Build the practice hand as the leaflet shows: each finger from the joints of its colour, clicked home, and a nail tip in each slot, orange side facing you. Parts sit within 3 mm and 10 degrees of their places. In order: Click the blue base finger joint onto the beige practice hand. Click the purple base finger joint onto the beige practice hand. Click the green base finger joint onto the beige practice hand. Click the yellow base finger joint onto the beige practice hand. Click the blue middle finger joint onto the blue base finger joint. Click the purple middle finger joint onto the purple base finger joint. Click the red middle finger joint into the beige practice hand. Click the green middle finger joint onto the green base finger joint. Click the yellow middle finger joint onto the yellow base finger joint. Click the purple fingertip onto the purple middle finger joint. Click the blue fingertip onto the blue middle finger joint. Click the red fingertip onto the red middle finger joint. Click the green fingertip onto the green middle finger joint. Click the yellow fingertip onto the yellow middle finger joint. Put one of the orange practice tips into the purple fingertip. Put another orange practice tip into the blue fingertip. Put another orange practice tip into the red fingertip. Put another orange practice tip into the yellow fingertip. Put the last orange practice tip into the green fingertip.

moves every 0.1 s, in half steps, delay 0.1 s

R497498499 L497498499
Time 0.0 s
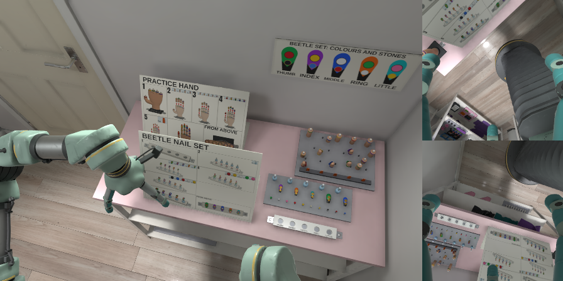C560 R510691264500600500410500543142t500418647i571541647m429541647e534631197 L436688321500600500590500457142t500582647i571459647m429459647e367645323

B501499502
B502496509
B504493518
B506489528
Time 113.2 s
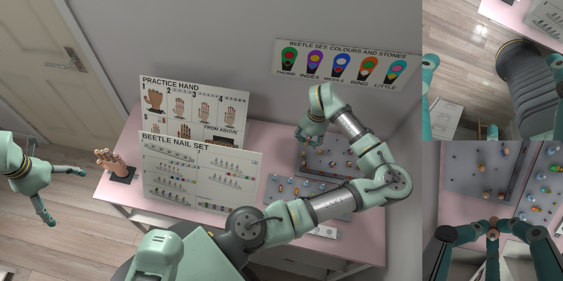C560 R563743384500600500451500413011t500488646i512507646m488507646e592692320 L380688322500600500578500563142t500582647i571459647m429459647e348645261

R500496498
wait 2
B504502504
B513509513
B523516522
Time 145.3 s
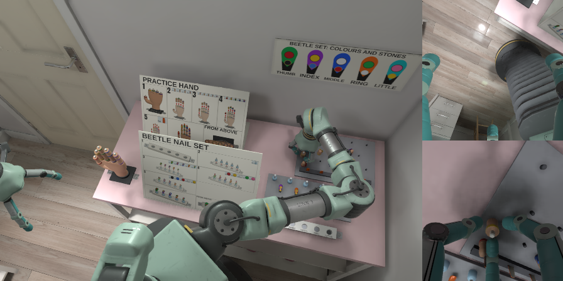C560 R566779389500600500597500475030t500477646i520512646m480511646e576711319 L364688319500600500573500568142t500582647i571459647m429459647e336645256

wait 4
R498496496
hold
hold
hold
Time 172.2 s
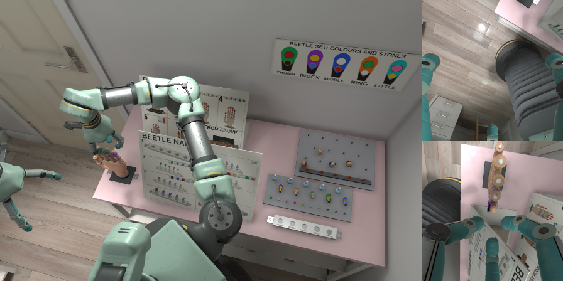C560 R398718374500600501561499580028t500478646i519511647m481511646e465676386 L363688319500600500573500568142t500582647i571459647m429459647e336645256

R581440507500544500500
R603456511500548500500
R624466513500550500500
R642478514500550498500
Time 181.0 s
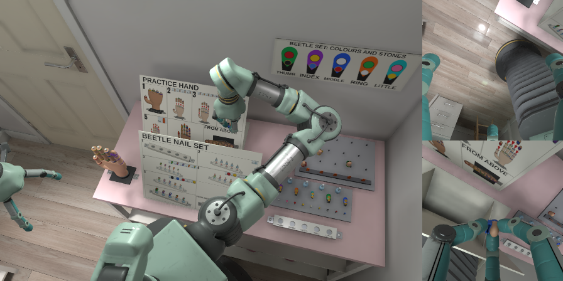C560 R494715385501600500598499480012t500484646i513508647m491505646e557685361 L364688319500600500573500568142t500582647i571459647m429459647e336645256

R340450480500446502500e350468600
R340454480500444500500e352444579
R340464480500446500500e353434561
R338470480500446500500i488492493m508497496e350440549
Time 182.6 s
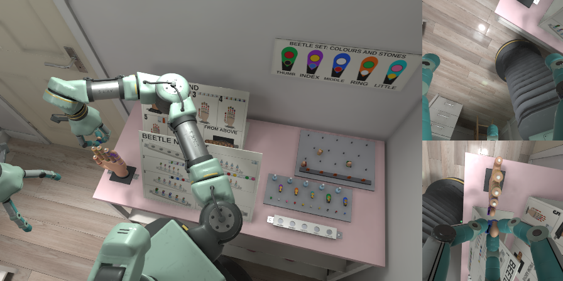C560 R390714375501600500557500582012t500484646i513508646m491506646e459671383 L363688318500600500573500568142t500582647i571459647m429459647e336645256

R498542500
R504520500
hold
hold
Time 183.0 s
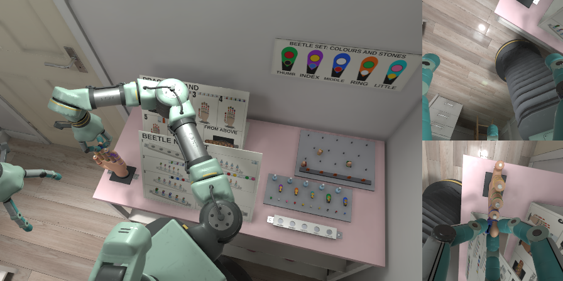C560 R389722375500600500557500582012t500484646i513508646m491506646e457677383 L364688319500600500573500568142t500582647i571459647m429459647e336645256

hold
hold
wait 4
R504504500500486504500
R504508500503476508500
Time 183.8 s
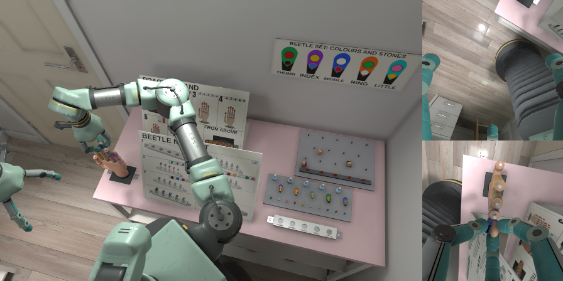C560 R389722375500600500557500582012t500484646i513508646m491506646e457677384 L363688319500600500573500568142t500582647i571459647m429459647e336645256

R504514500503478508500
R502516500
R502516500
R502514498
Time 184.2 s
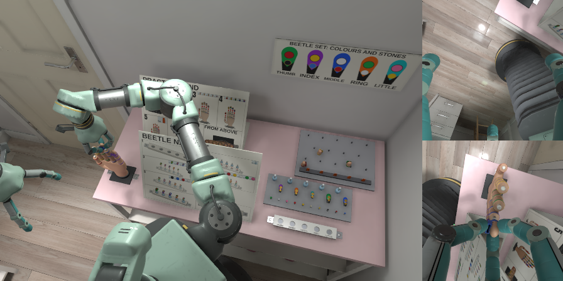C560 R389724375497600501548501588012t500484646i513508646m491506646e460679385 L364688319500600500573500568142t500582647i571459647m429459647e336645256

R502512498
R502510498
R502506498
R502504498
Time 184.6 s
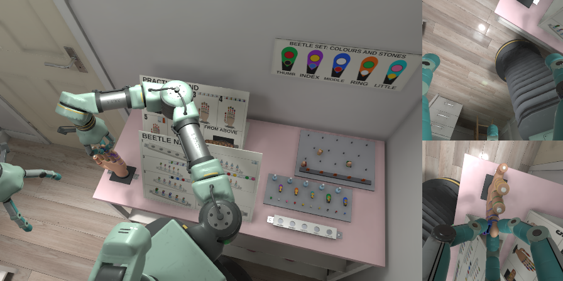C560 R389727375496600501547501588012t500485646i512508646m491506646e460681385 L363688319500600500573500568142t500582647i571459647m429459647e336645256

hold
Rt499508496m508498496
hold
Rt499510495i485490491m510496495
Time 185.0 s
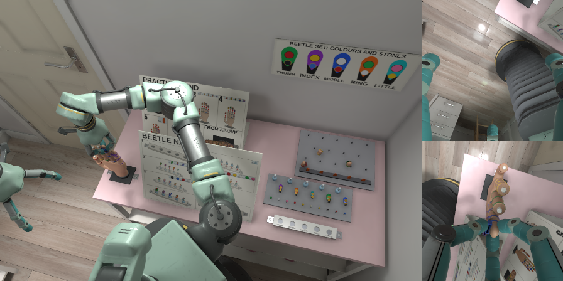C560 R389727375496600501547501588012t500485646i512508646m491506646e460681385 L364688318500600500573500568142t500582647i571459647m429459647e336645256

Rt499515492i479486485m517492490
R502502498t499516491i478485484m518492489
R502508498t499516491
R502514498t499516492
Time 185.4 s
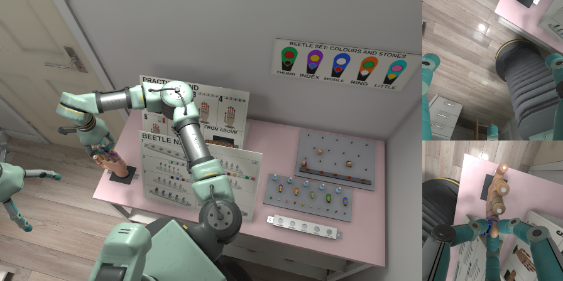C560 R389727375496600501547501588011t500485646i512508646m491506646e460681385 L363688319500600500573500568142t500582647i571459647m429459647e336645256

R502518498t499516492
R502522498t499516492
R502520498t499516492m517492490
Rt499516492
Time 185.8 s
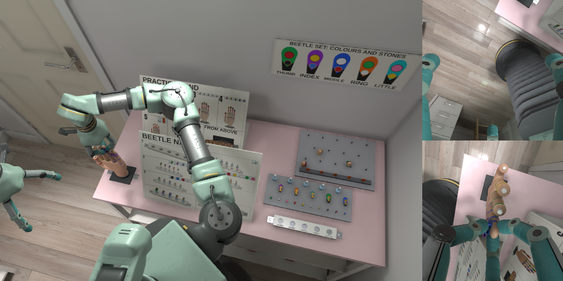C560 R389728375496600501547501588010t500485646i511508645m491506645e460682385 L364688318500600500573500568142t500582647i571459647m429459647e336645256

R502502498t498515492
R504496498t498515492m515490490e494504499
R502494498t498515492m515490491e496502498
R502494498t498515492e494504499
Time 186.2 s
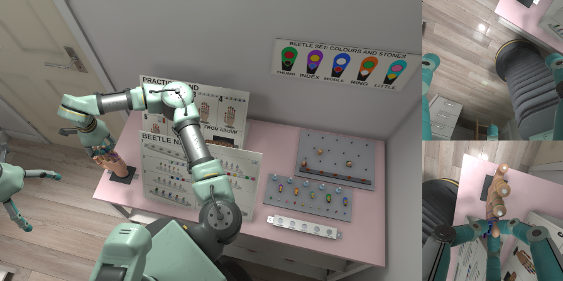C560 R389729375496600501548501588009t500486645i511507645m492506645e460682385 L363688319500600500573500568142t500582647i571459647m429459647e336645256

Rt498515492
Rt498515492
Rt498515492
Rt498515492
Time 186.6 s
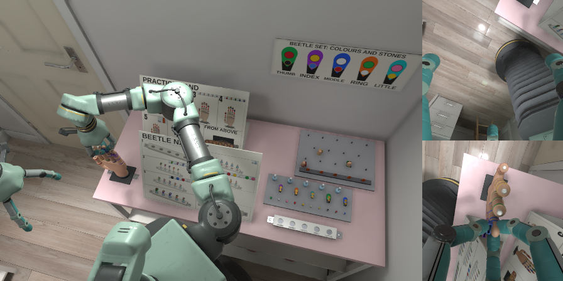C560 R389728375496600501547501588009t500486645i511508646m492506645e460683385 L363688319500600500573500568142t500582647i571459647m429459647e336645256

Rt498516492
Rt498516492
Rt498516492
Rt498516491
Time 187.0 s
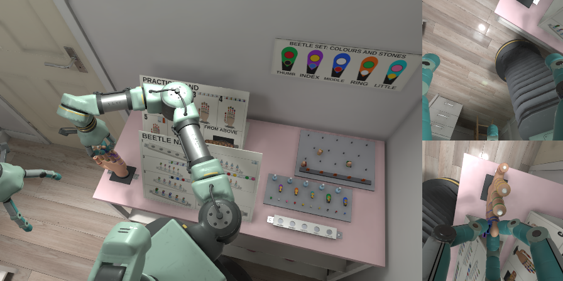C560 R389728375496600501547501588010t500485646i510509646m492505646e460683385 L363688319500600500573500568142t500582647i571459647m429459647e336645256

Rt498517491
Rt498517491i480484485
Rt498517491
Rt498517491i481483485
Rt498517491
R502494498t498517491
Rt498517491
Rt498517491m516492490
Rt498517491
R502494498500500500500t498517491i481482485
Rt498517491
Rt498517490
Rt499509496i490491494m508496496
Rt500501500i499500500m500500501
Rt500499500i501501500m499501500
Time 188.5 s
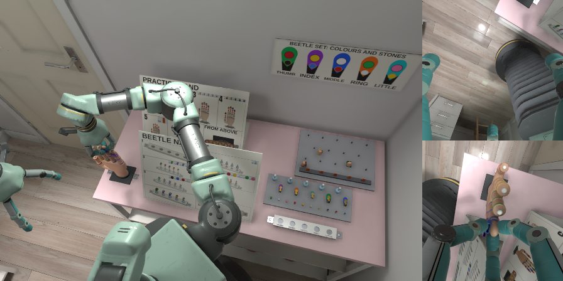C560 R389728375497600501547501588011t500484646i511509646m491505646e460682385 L363688319500600500573500568142t500582647i571459647m429459647e336645256

Rt500498499i502501499m498501499
Rt500497499i503501499m497502499
Rt500495500i504501500m493504500
Ri505501500
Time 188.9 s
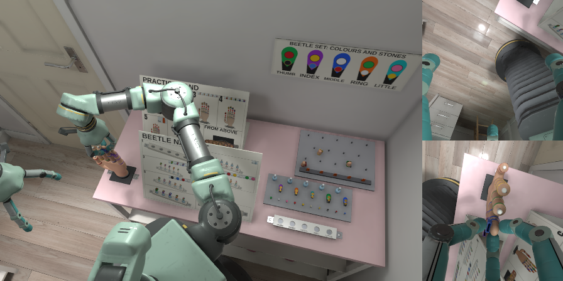C560 R389728375497600501547501588016t500482646i513511646m489507646e460682385 L364688319500600500573500568142t500582647i571459647m429459647e336645256

Rt500499501i503500501m495503501
R502488498i502500500
R502468498m498501500
R510440497500502500500
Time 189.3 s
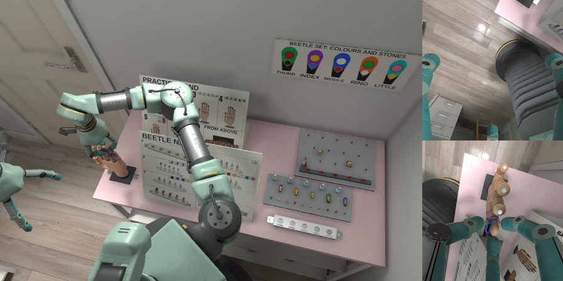C560 R389728375497600501547501588026t500479647i518511647m483510646e460682385 L363688319500600500573500568142t500582647i571459647m429459647e336645256

R524416498500508500500m499500500
R546402502500524500500
R567402504500546500500
R587414506500566500500
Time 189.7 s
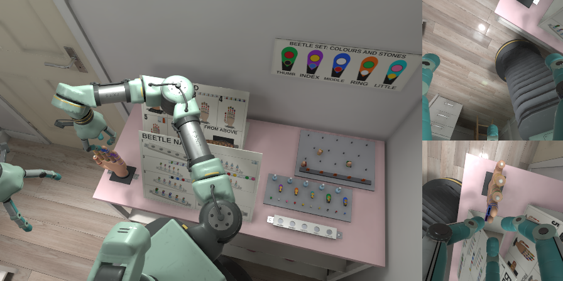C560 R392716376497600501552501586026t500479647i518511646m482511646e462674385 L363688319500600500573500568142t500582647i571459647m429459647e336645256

R603432507500582500500e575480513
R619450509500588500500
R637464510500592500500e614496514
R652476513500592500500e631496508
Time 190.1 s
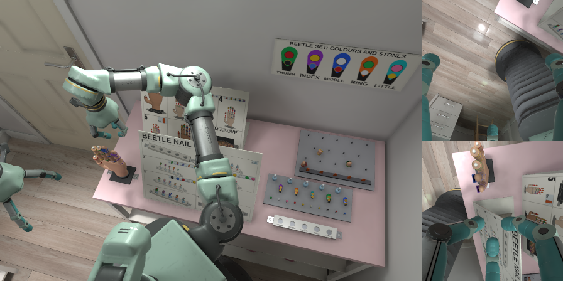C560 R408703377497600503583501556027t500479647i518511646m481511646e475669387 L364688319500600500573500568142t500582647i571459647m429459647e336645256

R660486512500594500500e646494499
R664494512500594500500
R664502512500594500500
R662508512498592500500e652520470
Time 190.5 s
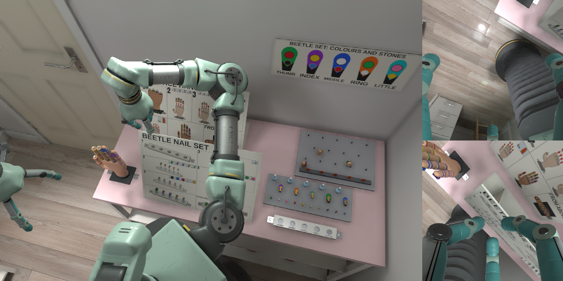C560 R435701380498600504600502504027t500479647i518511646m481511646e500668387 L364688319500600500573500568142t500582647i571459647m429459647e336645256

R660516512498592500500
R660524512498592500500
R660532510500592500500
R658540510500592500500
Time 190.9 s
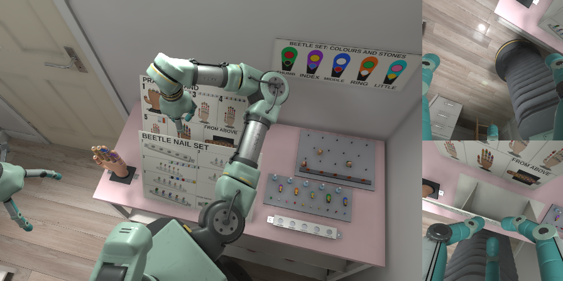C560 R462703382499600504587503452027t500479647i518511646m481511646e527673381 L364688319500600500573500568142t500582647i571459647m429459647e336645256

R654546510500592500500
R652552511498594500500
R650556511498594500500
R650560511500592500500e603546392 Le500502502
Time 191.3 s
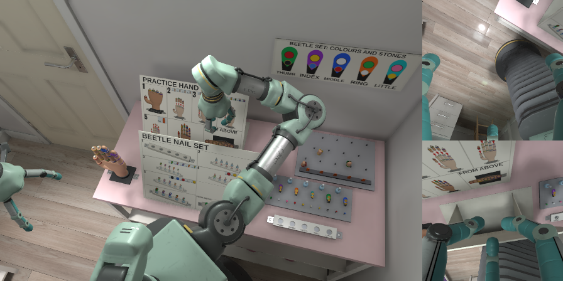C560 R489711384500600504549503413027t500479647i518511646m481511646e550684367 L364688319500600500573500568142t500582647i571459647m429459647e336645256

R649562509500592500500e598528383
R647566505500592500500e589506376
R643568499500592500500e574504379
R638576494500592500500e556520389
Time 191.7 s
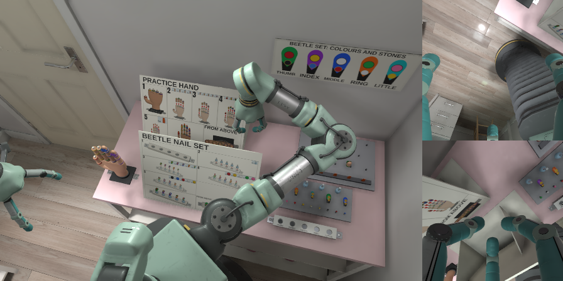C560 R515722386501600502496502400027t500479647i518511646m481511646e567690347 L364688319500600500573500568142t500582647i571459647m429459647e336645256

R631582488500592500500
R625592481500592502500
R620602473500592502500
R614610468500590502500
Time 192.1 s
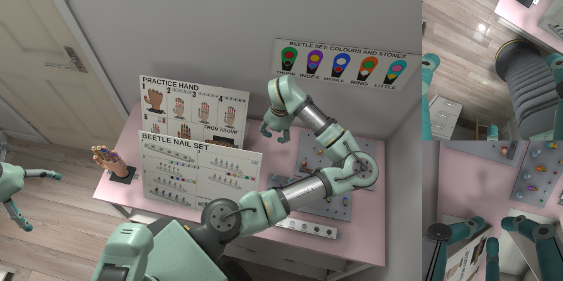C560 R538737385501600501445501417027t500479647i518511646m481511646e576695329 L364688319500600500573500568142t500582647i571459647m429459647e336645256

R609614464500584502500
R599614465500570500500
R586612468500548500500e501544442
R562600476500528500500e500526460
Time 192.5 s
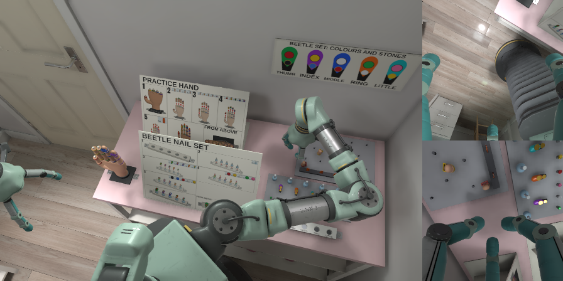C560 R557756380500600500411500454027t500479647i518511646m481511646e578707313 L364688319500600500573500568142t500582647i571459647m429459647e336645256

R535580487e500512480
R515554493e499506492
R504526498
hold
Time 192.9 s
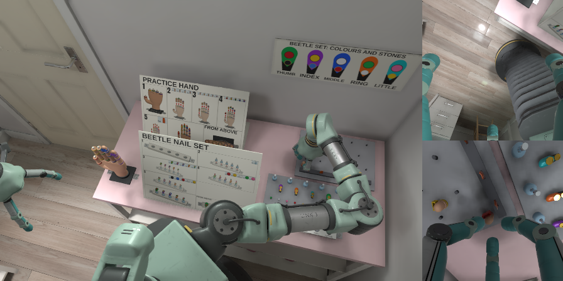C560 R565772377500600500406499465027t500479647i518511646m481511646e578710308 L364688319500600500573500568142t500582647i571459647m429459647e336645256

hold
hold
R502504502500502500500
R505512506500506500500
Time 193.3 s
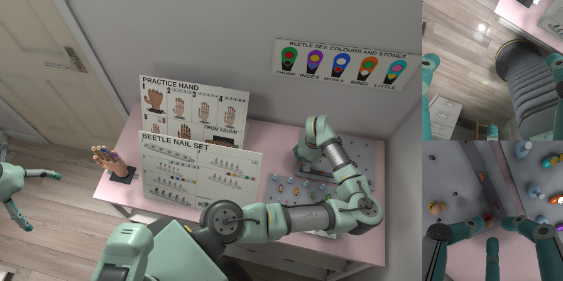C560 R565773377500600500406500465027t500479647i518511646m481511646e578710308 L364688319500600500573500568142t500582647i571459647m429459647e336645256

R503522508
R502526504
R500526500
R500522498
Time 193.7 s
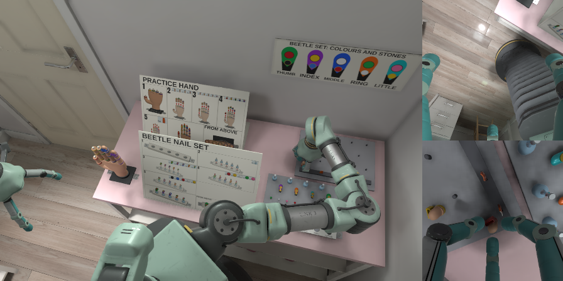C560 R566777378500600500405500467027t500479647i518511646m481511646e578712309 L364688319500600500573500568142t500582647i571459647m429459647e336645256

R500514496
hold
hold
hold
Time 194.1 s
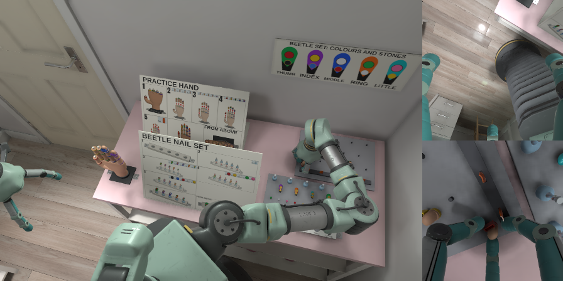C560 R566780378500600500405500467027t500479647i518511646m481511646e577714309 L364688319500600500573500568142t500582647i571459647m429459647e336645256

R500498498t500505499i497498500m503498500
Rt500506499i497497500m504498500
Rt500506500i497497500m504498500
Rt500504500i497497500m504498500
Rt500505500i496498500m504497500
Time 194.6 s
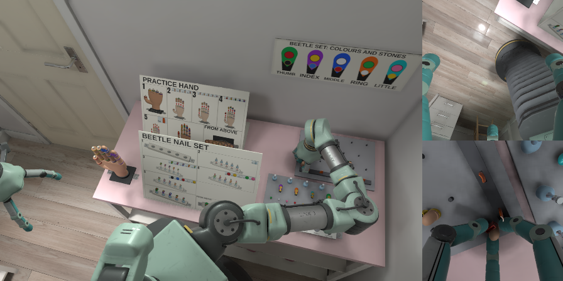C560 R566780378500600500405500467017t500485647i515509646m485509647e577714309 L364688319500600500573500568142t500582647i571459647m429459647e336645256

Rt500500499m500499500
Ri496498500
Rt500504499i498499499m505497498
Rt500508498i495497497m510495496
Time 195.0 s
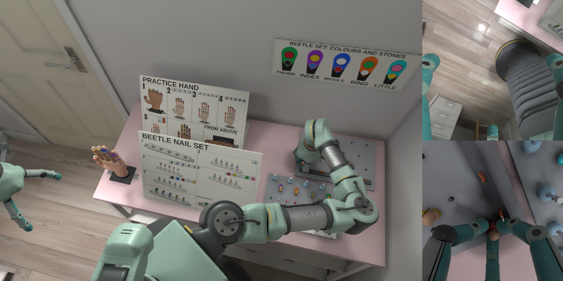C560 R566780378500600500405500467015t500485646i512507647m485509647e577714309 L364688319500600500573500568142t500582647i571459647m429459647e336645256

Rt500511496i491495495m513493493
R500494498i490495494m513492493
R500476496m512491493
R498454498
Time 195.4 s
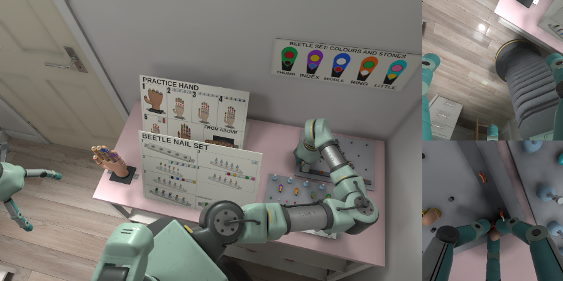C560 R566780378500600500405500467012t500488647i512506646m487509647e577714309 L364688319500600500573500568142t500582647i571459647m429459647e336645256

R490430501500498500500i491495495e507468509
R475414508500494500500e508460517
R449402519500478500500e505452536
R420398531500458500500e499442562
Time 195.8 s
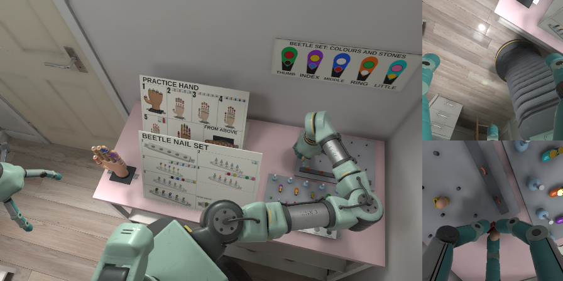C560 R563768379500600500406500466012t500488647i512506645m487509647e578709310 L364688319500600500573500568142t500582647i571459647m429459647e336645256

R393400544500434500500e493436583
R378404547500416500500e483440600
R367408542500406500500
R362410534500402500500
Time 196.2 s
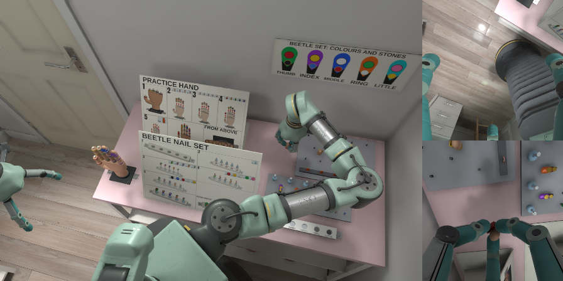C560 R546752387500600500426500433012t500488647i512506645m487509647e578699322 L364688319500600500573500568142t500582647i571459647m429459647e336645256

R359410523500402500500
R357412515500400502500e452462611
R354412505500400502500e438474612
R353414499500402502500i491496496m511491494
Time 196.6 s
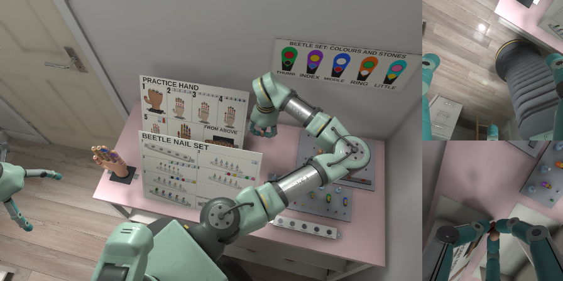C560 R522737392500600500476500403012t500488647i512506645m487509647e572690340 L364688319500600500573500568142t500582647i571459647m429459647e336645256

R355412493500402500500
R355414491500402500500
R352416489500402500500
R350418489500402502500
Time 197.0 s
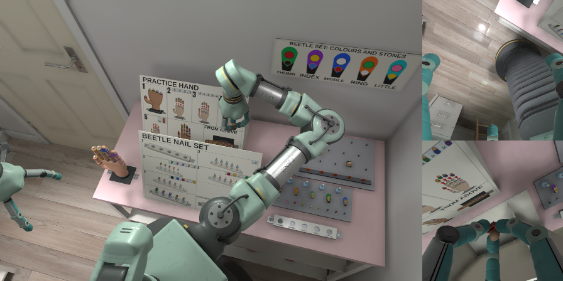C560 R497723391500600500533500406012t500488647i512507646m486508647e559686359 L364688319500600500573500568142t500582647i571459647m429459647e336645256

R348424487500400502500e364470600
R346430488500400500500e365444584
R344440488500400500500e362430569
R342448488500402500500e354432557
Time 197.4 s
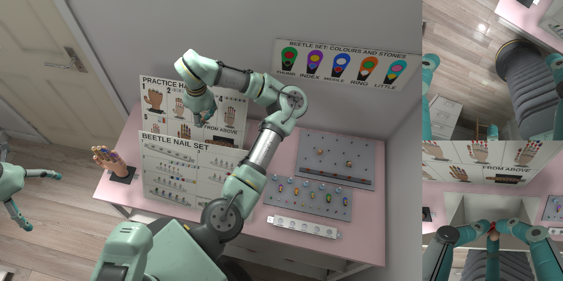C560 R471711390500600500580500440012t500488647i512507646m486508647e537682377 L364688319500600500573500568142t500582647i571459647m429459647e336645256

R340462486500402500500e350448547
R338474486500402500500
R336488486500402502500
R334498489500402502500
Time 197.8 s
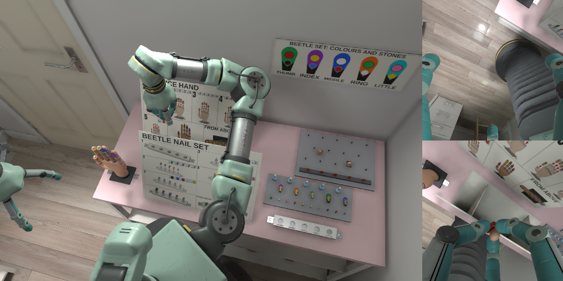C560 R443705389501600500600499494012t500488647i511507646m486508647e512671386 L364688319500600500573500568142t500582647i571459647m429459647e336645256

R334510487500402502500
R336520486502402502500i491496495m511490493
R340532486502402502500
R346544488500400502500
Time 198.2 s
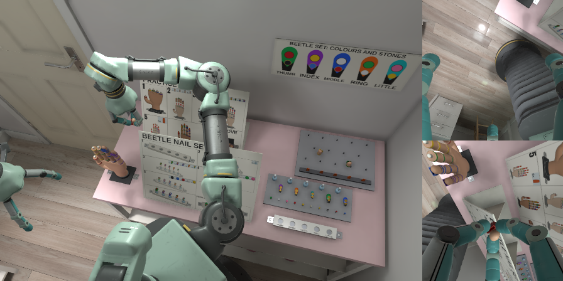C560 R415707387501600500587499550012t500488647i511507646m486508647e486666387 L364688319500600500573500568142t500582647i571459647m429459647e336645256

R352558489500400502500
R357568491500400502500
R361580490500402502500e364542458
R365586490500404502500e367554450
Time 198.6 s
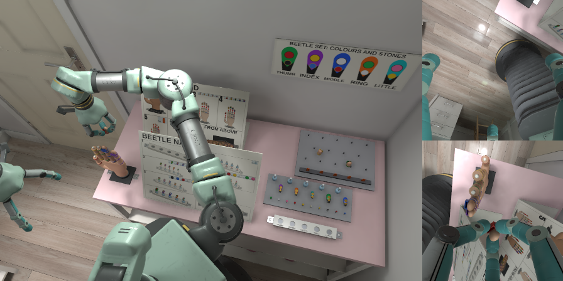C560 R389717386501600500544500590012t500487647i511507645m486508647e462667383 L363688319500600500573500568142t500582647i571459647m429459647e336645256

R380588487502408502500e379554446
R402582485502418504500
R444572477502440504500t499509495i492496496m512491493
R480564476500462502500
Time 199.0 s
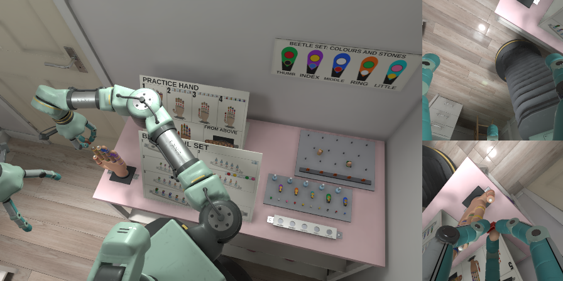C560 R368733383500600500489500599012t500487647i511507645m486508647e438676374 L363688318500600500573500568142t500582647i571459647m429459647e336645256

R502562480
R507558489
R506540495500498502500
hold
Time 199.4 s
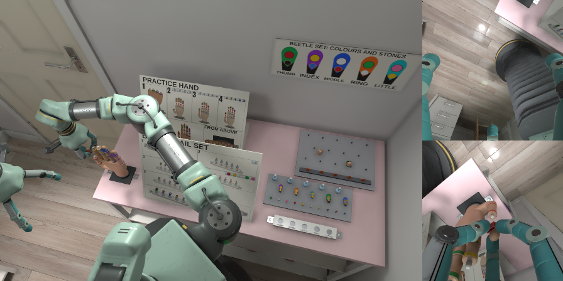C560 R368742380500600500481500598012t500487646i511507646m486508647e438681374 L364688318500600500573500568142t500582647i571459647m429459647e336645256

hold
hold
hold
R504498498
R504498498500502500500t499509496i493496497
